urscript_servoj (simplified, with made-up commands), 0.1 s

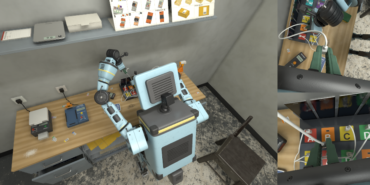R joints 129 10 -105 80 73 -63 69, 650 7 945, 53 11 -84, 16 -99 -3, 13. L joints 145 24 -77 61 120 -104 -40, 554 123 1242, -1 -42 -91, -100 0 1, 10. Torso joints 385. Base. Camera -237 408 2036, 54 -30 -78, -41 -91 6
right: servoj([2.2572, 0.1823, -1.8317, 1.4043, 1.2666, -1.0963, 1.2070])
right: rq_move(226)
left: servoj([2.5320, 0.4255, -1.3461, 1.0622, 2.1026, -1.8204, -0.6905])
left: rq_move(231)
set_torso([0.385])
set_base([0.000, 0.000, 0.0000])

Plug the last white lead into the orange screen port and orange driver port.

right: servoj([2.1924, 0.0902, -1.8510, 1.1997, 1.2562, -1.0860, 1.1971])
right: rq_move(255)
left: servoj([2.4973, 0.3787, -1.3651, 0.9884, 2.0707, -1.7931, -0.7462])
left: rq_move(255)
set_torso([0.388])
